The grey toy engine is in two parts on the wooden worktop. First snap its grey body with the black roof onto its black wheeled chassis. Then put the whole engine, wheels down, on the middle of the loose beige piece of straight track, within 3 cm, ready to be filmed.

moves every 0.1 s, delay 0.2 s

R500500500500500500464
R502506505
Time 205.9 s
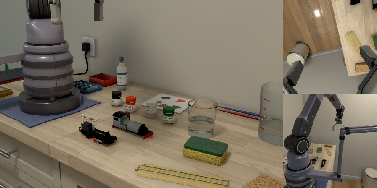C517 R469512410500600501563500578092

R506515513
R510526523
R513535532
R515540536
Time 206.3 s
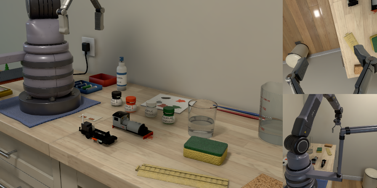C517 R470515413500600501563500578078

R516541537
R516542538501500501500
R516542538
R515541537
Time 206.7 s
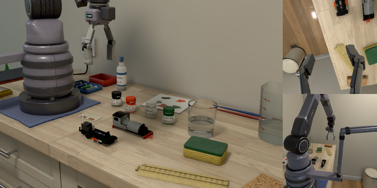C517 R478534430499600501563500578056

R515542537
R516542537501500501500
R516541537
R514538534
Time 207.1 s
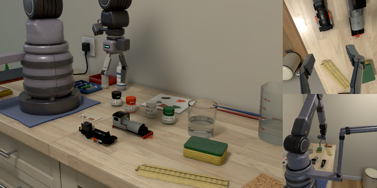C517 R484553447498600501563500577056

R512534530
R510526523
R506516515
R503508508
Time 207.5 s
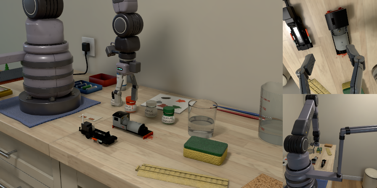C517 R490569461497600502563500578056

hold
hold
hold
hold
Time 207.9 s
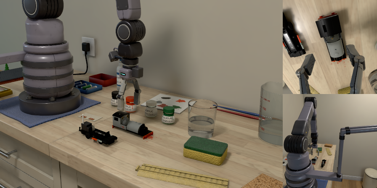C517 R492572464497600502563500577056

R505511500500500500494
R510522500
R508528500500499500500
R504529499
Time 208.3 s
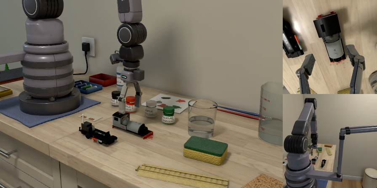C517 R493575464497600502563500577054

R502523500
R501514500
R500506500
R500502500
